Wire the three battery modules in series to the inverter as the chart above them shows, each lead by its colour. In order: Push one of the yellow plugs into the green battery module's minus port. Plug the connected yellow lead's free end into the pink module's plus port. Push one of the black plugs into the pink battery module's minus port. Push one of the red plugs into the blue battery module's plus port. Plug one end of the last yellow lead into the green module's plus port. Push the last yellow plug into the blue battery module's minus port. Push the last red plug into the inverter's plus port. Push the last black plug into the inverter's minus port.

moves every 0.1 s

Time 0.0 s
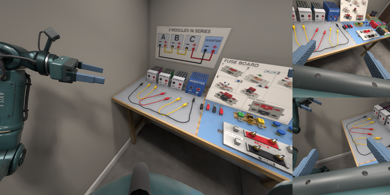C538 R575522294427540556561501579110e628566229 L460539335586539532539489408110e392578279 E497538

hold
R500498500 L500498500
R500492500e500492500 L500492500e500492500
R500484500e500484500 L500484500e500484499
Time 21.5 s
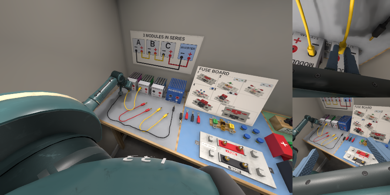C543 R598520237474540588596501528110e603565154 L465625410520586547408500538014e423589317 E534543

L506499509
L504499505
L501500501500500500500
hold
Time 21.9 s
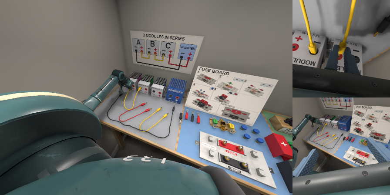C543 R598520237474540588596501528110e602565154 L467625413521586547409500540014e425588319 E534543

hold
L501500504501500500500
L503500508
L504500511501500500500
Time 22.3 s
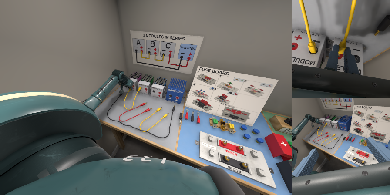C543 R598520237474540588596501528110e603565154 L467625414521585548409500541014e427588320 E534543

L505501511
L505500512501500499500
L506500513502500499500
L506499514503500499500
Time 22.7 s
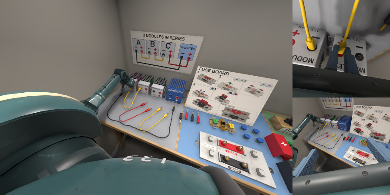C543 R598520237474540588596501528110e603565154 L469625419522585548409500541014e431586323 E534543

L506499514
L505499512
hold
hold
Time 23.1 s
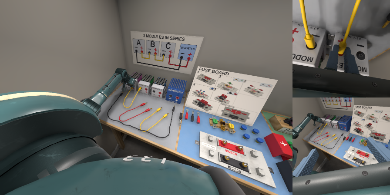C543 R598520237474539588596501528110e603565155 L470625421521585548409500541014e433586325 E534543

L501499504503500499500
L499499499501500500500
hold
L500499499
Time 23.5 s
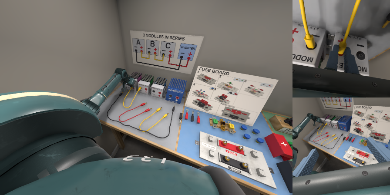C543 R598520237474540588596501528110e603564154 L470625420521585548409500541014e432586324 E534543

hold
hold
L500499499500500500516
hold
hold
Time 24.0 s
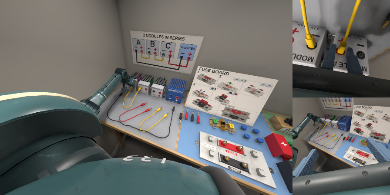C543 R598520237474540588596501528110e603564154 L470625420521585548409500540024e432586324 E534543

hold
L499499499
L496491494
L490483488
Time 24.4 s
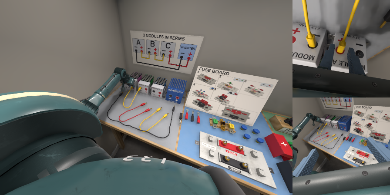C543 R598520237474540588596501528110e602564154 L468622418521585548409500540030e430586323 E534543

L476486484500499500500
L463494481
L456499479500499500500
L455501479500499500500
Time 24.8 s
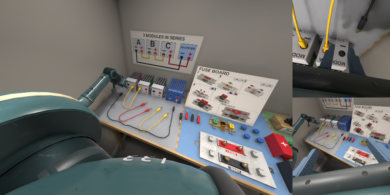C543 R598520237474540588596501528110e603565154 L453620410520585549408500539030e417586316 E534543

L459507483499499500500
L466513488499499500500
L481517495
L494518501
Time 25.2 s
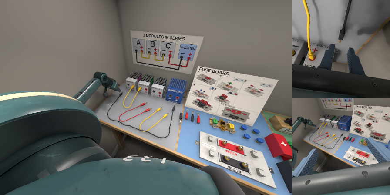C543 R598520237474540588596501528110e603565154 L442625406520585548408500538030e409585308 E534543

L501512502
hold
hold
hold
L503509506500499500500
